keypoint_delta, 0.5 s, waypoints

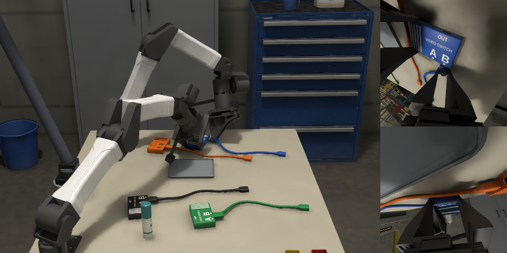R -6 743 1525, 28 70 66, -92 0 39, 55. L 68 736 1580, 8 88 -48, 35 42 84, 20. Camera 756, -1 40 92, 100 2 0

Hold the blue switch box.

R500500500491500504509500496 L498499499497498495504507511
